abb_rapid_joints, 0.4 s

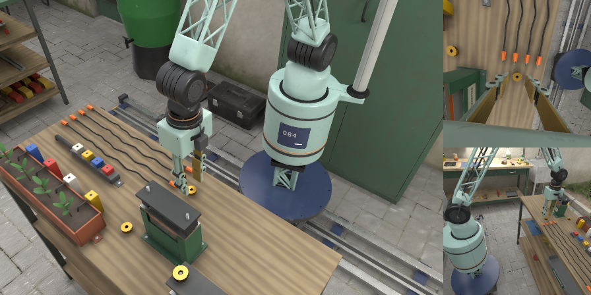R joints 22 29 115 0 36 -91, 646 -247 909, 0 0 -100, -94 35 0, 50. Torso joints 23. Base. Camera 1239 35 1695, -67 -21 -71, -30 95 0
MoveAbsJ [21.7,28.6,115.1,-0.3,36.5,-91.0], vmax, fine, tool0;
g_MoveTo 49.6;
Set_torso [22.6];
Set_base [0.0,0.0,0.0];

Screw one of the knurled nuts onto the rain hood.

MoveAbsJ [21.7,29.3,115.5,-0.3,35.3,-90.9], vmax, fine, tool0;
